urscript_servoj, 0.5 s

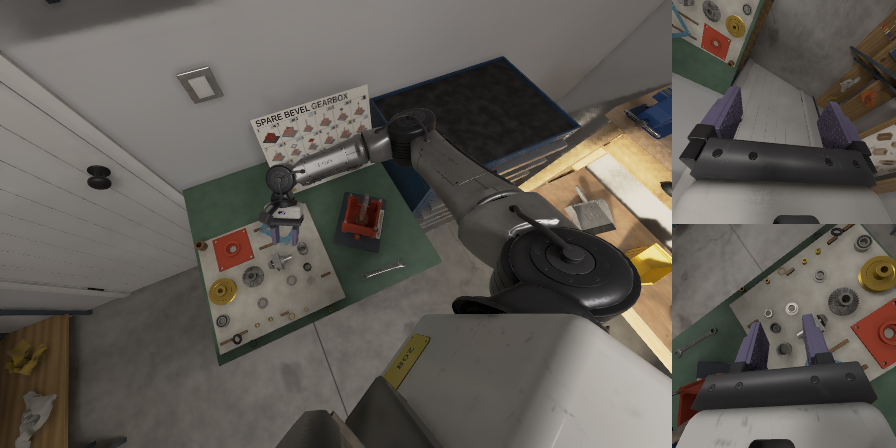R joints 64 37 -89 92 -61 69 -89, 438 -92 1019, -48 57 -66, 77 64 -1, 44. L joints -23 135 28 92 130 -87 21, 486 395 1432, 0 0 -100, 0 100 0, 94. Torso joints 583. Base. Head -47 68. Camera 198 -42 1627, 25 -28 -93, -74 -68 0
servoj([1.1125, 0.6519, -1.5457, 1.5995, -1.0705, 1.1961, -1.5531]) # right
rq_move(137) # right
servoj([-0.4037, 2.3560, 0.4947, 1.6000, 2.2771, -1.5156, 0.3652]) # left
rq_move(0) # left
set_torso([0.583])
set_base([0.000, 0.000, 0.0000])
set_head([-0.8288, 1.1875])

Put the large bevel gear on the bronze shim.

servoj([1.0584, 0.3351, -1.5570, 1.2610, -1.1057, 1.1347, -1.5716]) # right
servoj([-0.4028, 2.3553, 0.4949, 1.5999, 2.2777, -1.5160, 0.3650]) # left
set_base([0.000, 0.000, 0.0001])
